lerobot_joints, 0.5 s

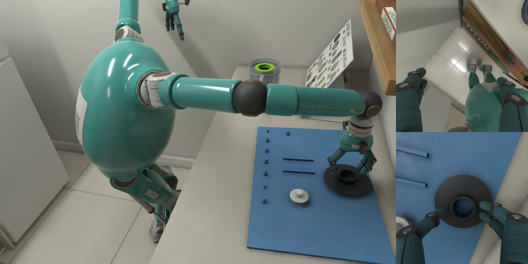R joints 108 91 -107 54 117 -79 1, 492 -633 58, -1 0 -100, 94 -34 -1, 64, tips 0 -41 146, 12 40 146, -12 40 146. L joints 153 95 -86 131 -45 101 -19, 287 236 278, 0 0 -100, 0 -100 0, 126, tips 0 75 145, 12 -74 147, -12 -74 147. Torso joints 417. Base. Camera -142 -1112 767, 27 75 -60, 91 -40 -9
{"right_j1.pos": 108.2, "right_j2.pos": 91.1, "right_j3.pos": -106.5, "right_j4.pos": 54.0, "right_j5.pos": 116.7, "right_j6.pos": -79.2, "right_j7.pos": 0.9, "right_grip.pos": 51, "right_thumb_x.pos": 0.0, "right_thumb_y.pos": -41.3, "right_thumb_z.pos": 145.6, "right_index_x.pos": 11.5, "right_index_y.pos": 40.1, "right_index_z.pos": 146.3, "right_middle_x.pos": -11.5, "right_middle_y.pos": 40.5, "right_middle_z.pos": 146.4, "left_j1.pos": 153.0, "left_j2.pos": 95.2, "left_j3.pos": -85.6, "left_j4.pos": 130.8, "left_j5.pos": -44.9, "left_j6.pos": 101.4, "left_j7.pos": -19.0, "left_grip.pos": 100, "left_thumb_x.pos": 0.0, "left_thumb_y.pos": 75.1, "left_thumb_z.pos": 145.4, "left_index_x.pos": 11.5, "left_index_y.pos": -74.0, "left_index_z.pos": 146.5, "left_middle_x.pos": -11.5, "left_middle_y.pos": -74.1, "left_middle_z.pos": 146.5, "t1.pos": 417.1, "forward.pos": 0.0, "left.pos": 0.0, "turn_left.pos": 0.0}

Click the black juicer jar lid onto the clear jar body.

{"right_j1.pos": 109.1, "right_j2.pos": 90.4, "right_j3.pos": -111.1, "right_j4.pos": 54.3, "right_j5.pos": 119.5, "right_j6.pos": -76.1, "right_j7.pos": 0.3, "right_grip.pos": 51, "right_thumb_x.pos": 0.0, "right_thumb_y.pos": -41.7, "right_thumb_z.pos": 145.5, "right_index_x.pos": 11.5, "right_index_y.pos": 40.4, "right_index_z.pos": 146.2, "right_middle_x.pos": -11.5, "right_middle_y.pos": 40.6, "right_middle_z.pos": 147.0, "left_j1.pos": 153.4, "left_j2.pos": 95.2, "left_j3.pos": -85.3, "left_j4.pos": 130.6, "left_j5.pos": -44.7, "left_j6.pos": 101.7, "left_j7.pos": -18.9, "left_grip.pos": 100, "left_thumb_x.pos": 0.0, "left_thumb_y.pos": 75.1, "left_thumb_z.pos": 145.4, "left_index_x.pos": 11.5, "left_index_y.pos": -74.0, "left_index_z.pos": 146.6, "left_middle_x.pos": -11.5, "left_middle_y.pos": -74.0, "left_middle_z.pos": 146.5, "t1.pos": 415.2, "forward.pos": -0.2, "left.pos": -0.1, "turn_left.pos": 0.0}
